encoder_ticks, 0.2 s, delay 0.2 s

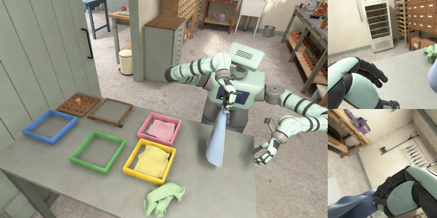R joints 124 56 -52 92 96 -94 60, 614 -59 388, 46 0 -89, 76 51 40, 0, tips 13 36 102, 18 46 105, 4 46 103. L joints 93 76 -59 113 84 -58 101, 618 129 166, 13 -58 -80, -99 -9 -9, 37, tips 13 -15 105, 18 -63 105, 3 -64 105. Torso joints 114. Base. Camera 1267 -119 858, -74 -22 -63, -32 94 4
3455,2682,1453,3100,3145,980,2730,0,13,36,102,18,46,105,4,46,103,3109,2912,1375,3328,3001,1383,3199,37,13,-15,105,18,-63,105,3,-64,105,114,0,0,2048

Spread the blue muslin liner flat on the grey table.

3439,2676,1485,3067,3193,1004,2577,0,14,43,99,17,38,102,4,46,103,3102,2905,1387,3300,3038,1432,3019,36,12,-15,104,18,-64,105,3,-64,105,114,0,0,2048
